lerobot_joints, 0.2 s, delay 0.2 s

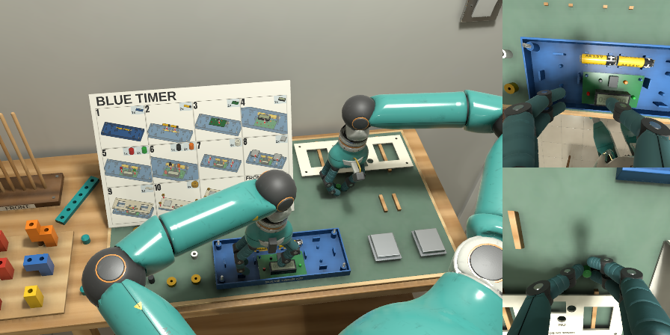R joints 120 92 -87 115 103 -80 -18, 475 -296 28, 2 4 -100, 40 91 4, 5, tips 0 -12 145, 12 9 146, -12 12 147. L joints 126 40 -74 110 -80 93 -21, 404 -16 52, 4 5 -100, -48 -88 -6, 58, tips 0 37 144, 12 -38 147, -12 -38 147. Torso joints 353. Base. Camera -39 354 985, 53 -40 -74, -60 -80 1
{"right_j1.pos": 120.0, "right_j2.pos": 91.7, "right_j3.pos": -87.2, "right_j4.pos": 114.5, "right_j5.pos": 102.9, "right_j6.pos": -80.3, "right_j7.pos": -18.2, "right_grip.pos": 4, "right_thumb_x.pos": 0.0, "right_thumb_y.pos": -12.1, "right_thumb_z.pos": 145.2, "right_index_x.pos": 11.5, "right_index_y.pos": 9.2, "right_index_z.pos": 145.6, "right_middle_x.pos": -11.5, "right_middle_y.pos": 11.6, "right_middle_z.pos": 146.6, "left_j1.pos": 125.8, "left_j2.pos": 39.9, "left_j3.pos": -73.9, "left_j4.pos": 110.0, "left_j5.pos": -80.3, "left_j6.pos": 93.2, "left_j7.pos": -20.6, "left_grip.pos": 46, "left_thumb_x.pos": 0.0, "left_thumb_y.pos": 37.2, "left_thumb_z.pos": 144.4, "left_index_x.pos": 11.5, "left_index_y.pos": -38.2, "left_index_z.pos": 146.6, "left_middle_x.pos": -11.5, "left_middle_y.pos": -38.2, "left_middle_z.pos": 146.8, "t1.pos": 353.1, "forward.pos": 0.0, "left.pos": 0.0, "turn_left.pos": 0.0}

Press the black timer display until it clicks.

{"right_j1.pos": 120.0, "right_j2.pos": 91.6, "right_j3.pos": -87.2, "right_j4.pos": 114.3, "right_j5.pos": 102.9, "right_j6.pos": -80.4, "right_j7.pos": -18.4, "right_grip.pos": 0, "right_thumb_x.pos": 0.0, "right_thumb_y.pos": -10.1, "right_thumb_z.pos": 144.3, "right_index_x.pos": 11.5, "right_index_y.pos": 9.7, "right_index_z.pos": 145.7, "right_middle_x.pos": -11.5, "right_middle_y.pos": 6.2, "right_middle_z.pos": 144.8, "left_j1.pos": 124.9, "left_j2.pos": 39.3, "left_j3.pos": -75.1, "left_j4.pos": 110.4, "left_j5.pos": -81.6, "left_j6.pos": 92.9, "left_j7.pos": -20.1, "left_grip.pos": 49, "left_thumb_x.pos": 0.0, "left_thumb_y.pos": 40.7, "left_thumb_z.pos": 146.2, "left_index_x.pos": 11.5, "left_index_y.pos": -38.5, "left_index_z.pos": 146.6, "left_middle_x.pos": -11.5, "left_middle_y.pos": -38.6, "left_middle_z.pos": 146.8, "t1.pos": 352.6, "forward.pos": 0.0, "left.pos": 0.0, "turn_left.pos": 0.0}
